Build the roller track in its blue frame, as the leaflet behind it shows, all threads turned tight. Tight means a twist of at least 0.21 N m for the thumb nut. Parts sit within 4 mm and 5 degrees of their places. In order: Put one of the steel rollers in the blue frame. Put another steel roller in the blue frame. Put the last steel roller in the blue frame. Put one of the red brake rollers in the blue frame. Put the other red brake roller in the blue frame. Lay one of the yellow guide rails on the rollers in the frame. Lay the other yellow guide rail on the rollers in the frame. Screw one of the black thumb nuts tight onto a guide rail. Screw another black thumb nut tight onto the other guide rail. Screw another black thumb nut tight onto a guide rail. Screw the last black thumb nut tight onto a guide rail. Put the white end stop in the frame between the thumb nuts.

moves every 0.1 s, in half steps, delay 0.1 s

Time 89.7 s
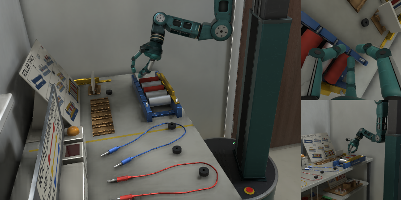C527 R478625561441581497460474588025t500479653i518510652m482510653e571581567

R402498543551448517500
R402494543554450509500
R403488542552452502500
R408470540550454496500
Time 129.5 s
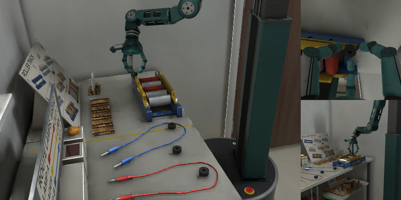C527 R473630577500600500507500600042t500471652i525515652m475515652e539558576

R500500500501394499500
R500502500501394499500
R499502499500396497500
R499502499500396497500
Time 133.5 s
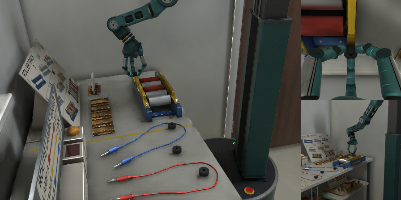C527 R474632577500600501408500538023t500480651i517510651m483510651e516545574

R500500500499606501500
R500500500500606503500
R500500500500604500500
R500500500500604500500
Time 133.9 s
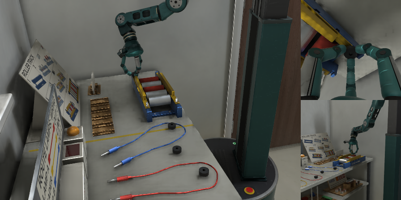C527 R474632577500600500471500596023t500480651i517510651m483510651e529553578

R500500500499604501500
R500500500500604503500
R500500500501604501500
R500500500500604500500
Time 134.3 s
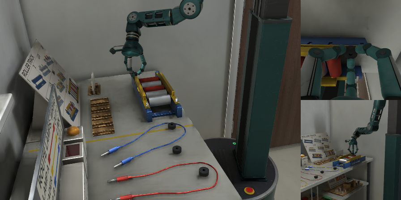C527 R474632577501600500546500589023t500480651i517510651m483510651e544560575

R500500500500606500500
R500500500501602501500
R500500500501594501500
R500500500500572503500t500508497i490494495m511493495
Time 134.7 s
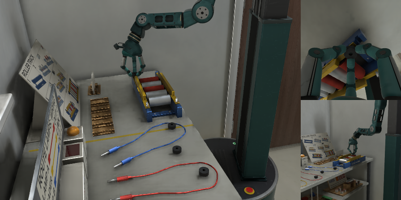C527 R474632577501600500594499533023t500480651i517510651m482510651e554563570

R500500500500536503500t500501500i499500500m501500500
Rt500499500i501500500m499500500
R500500500500502500500t500499500i501501500m499501500
R500496500501480499500t500498499i501501499m499501499
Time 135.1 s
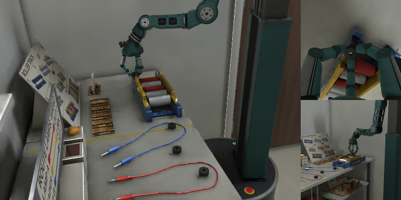C527 R474632577499600500598501517027t500478652i519511652m480511652e556563570

R501490501501442499500t500497499i502501499m499501499
R500488503500414500500t500494500i506503500m495503500
R499494501499400499500t500494501i506503501m495503501
R499498501499396499500
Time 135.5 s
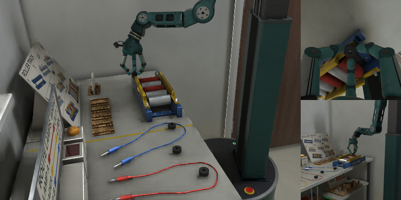C527 R474630577500600501574500567038t500472651i523513651m476514652e550562572

R497500500499394499500m498501501
R497500500499394499500i501501501
R497500500499396499500
R500500500500396500500
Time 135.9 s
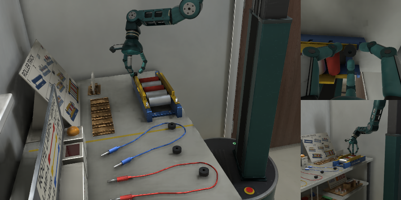C527 R473630577500600500505500600042t500471652i526515652m475515653e536557577

R501500499500394500500
R500498500500394497500
R499498499500396497500
R499500499501396499500
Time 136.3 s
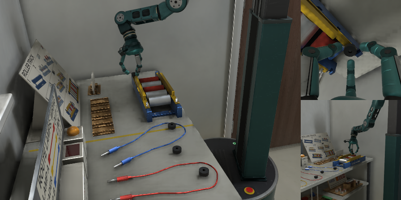C527 R474630577500600500441500581042t500470652i526515652m475515653e526551578

R501500499500394500500
R501498499500394500500
R500498500501396499500
R499500499501396499500
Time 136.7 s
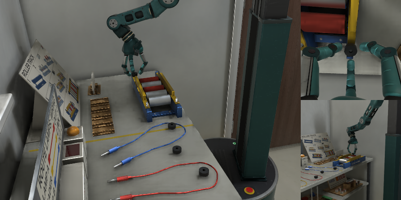C527 R474630577500600500400500505042t500470652i526515652m475515653e516545573

R500500497500396500500
R501500499501396501500
R501500499501396501500
R501500499500396500500
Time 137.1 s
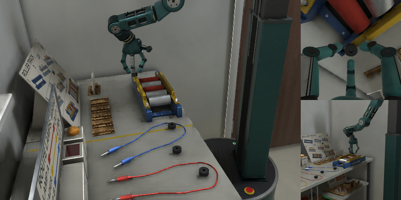C527 R474630577500600499426499433042t500470652i526515652m475515653e523550567

R503500500500396500500
R501500501501394501500
R500500500501396501500
R501502499501396501500
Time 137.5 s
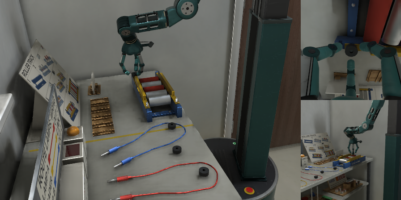C527 R474630577500600499494499400042t500470652i526515652m475515653e537558565

R501508499501396501500
R501512499501412501500t500503500i496498500m504498500
R501510499499450501500t500509500i491495500m509495500
R501506499499484501500t500501500i497498499m503498499
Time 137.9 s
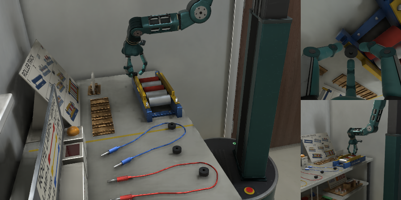C527 R474632577500600500552500415035t500474652i522513653m478513653e547561566

Rt500509497i488493495m512493495
Rt500503500i497498500m503498500
R500500500500500500500i502501501m498501501
Rt500503499i494496497m506497497
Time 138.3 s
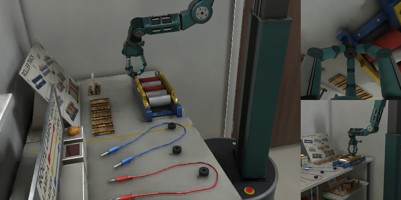C527 R474632577500600500553500415026t500478652i519511652m482511652e548561566

Rt500512493i482489489m518489489
R500502500500516500500t500520489i472484482m528484482
R500500500500556500500t500520489i473485482m527484481
R500500500500590500500m527485482
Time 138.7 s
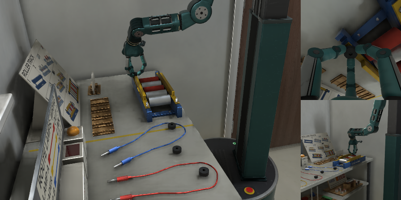C527 R474632577500600500545500410023t500480651i517510651m483510651e547561566

R500500500500602500500
R499500499500604500500t500519490
R499500499499604499500
R500500500499604499500
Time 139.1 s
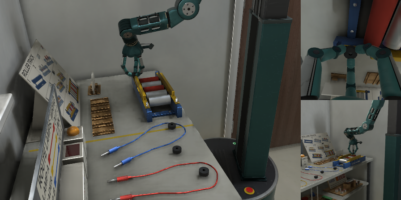C527 R474632577499600500471500404023t500480650i517510650m483510651e534557564

R500500500499604499500
R499500499499606499500
R499500499499606499500
R500500500500604500500
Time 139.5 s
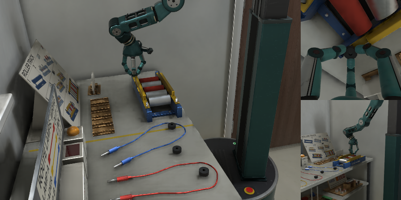C527 R474632577500600500412500453023t500480650i516509650m483510651e520549567

R500500500500604500500
R500500500499606499500
R500500500499606499500
R500500500500604500500
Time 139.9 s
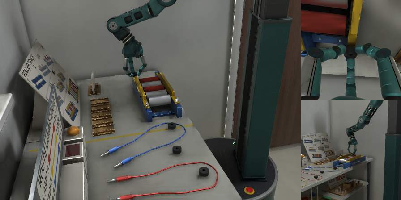C527 R474632577500600500404500529023t500480650i516510650m483510651e515544574

R500500500499604501500
R500500500499604501500
R500500500499604501500
R500500500500606500500
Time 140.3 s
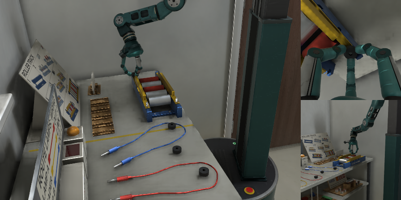C527 R474632577500600500452500588023t500480650i516510650m483510651e523550578

R500500500500606500500
R500500500500604500500
R500500500500604503500
R500500500500606503500i474486483
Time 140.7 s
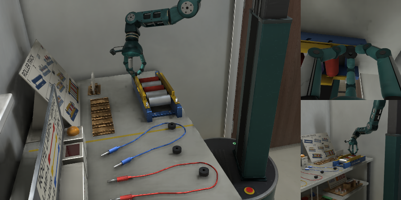C527 R474632577501600500528500596023t500480650i516510650m483510651e538558577

R500500500501606501500
R500500500500604500500
R500500500500598500500
R500498500500588503500
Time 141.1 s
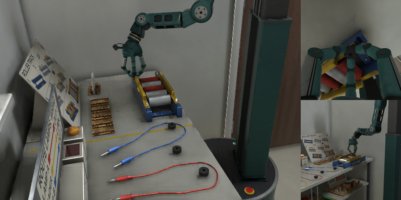C527 R474632577501600500587499550023t500479651i517510651m483510651e551562572

R497498497500556503500t500521489i476487484
R494498497501522501500
hold
hold
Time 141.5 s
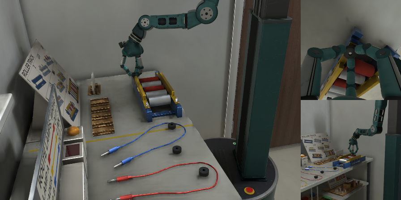C527 R474632577500600500598500519023t500479651i516509650m483510651e555563570

Rt500515493i481490489m521488488
Rt500505498i493496497m508496497
R499498499t500499500i500500501m499500500
Rt500499500i501500500
Rt500498499i501501499m499500499
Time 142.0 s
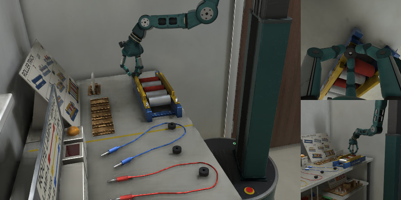C527 R474632577499600500598501519027t500478651i518510652m481511652e556563570

Rt500498500i501501499m499500499
Rt500495501i505503500m496502500
Ri507504501m494504501
Rt500496501m495503501
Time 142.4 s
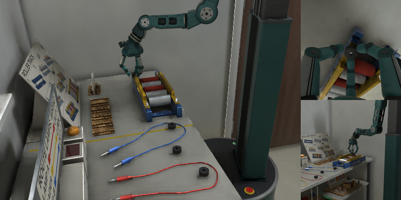C527 R474632577500600500598500518036t500474651i523513651m477513651e556563570

Rt500497501i503502501
hold
hold
Rt500499500
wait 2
R501472499
R503448492499494504500
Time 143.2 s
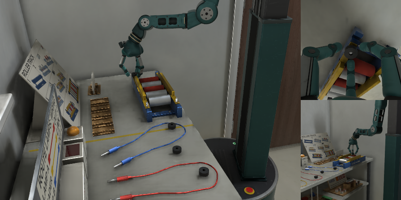C527 R474632577500600500598500518043t500470652i526515652m475515652e556563570

R514446466498478516500t500503499i496497499m504498499
R527460439497462525500t500501500i499500500m500500501
R540478415498446535500t500503499i496498499m503498499
R546492401501438544500t500499501i501501501m499501501
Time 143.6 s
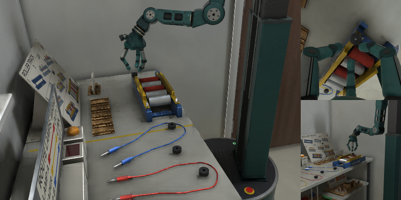C527 R477621567486599497592514538039t500472652i524514652m476514652e570564567

R546500396504436541500t500499501
R543502396507436533500
R542502397508436523500
R542502397508434517500
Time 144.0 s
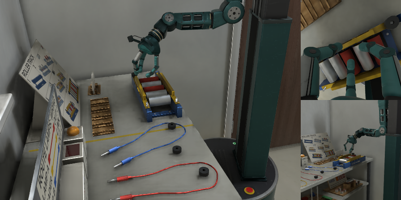C527 R485621548465593491563531571040t500471653i524514653m476514653e582563568

R542502394508434511500
R542502394511434506500
R542502394514434503500
R541502393517436500500
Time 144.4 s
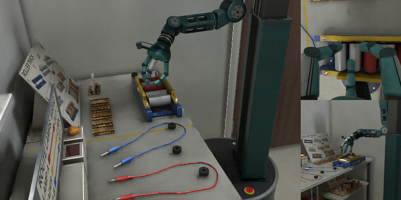C527 R494621525463591480519528594041t500471653i525514653m475514653e582563571

R541502393521436493500
R541504393527434488500
R538508393531434480500
R535512396534438475500
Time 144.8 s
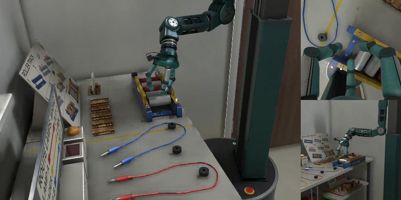C527 R504621503475595481474512596041t500471653i525514653m475514653e568564567

R529522413530448476500
R523534435523460480500
R517542458511472486500
R509546475506484492500
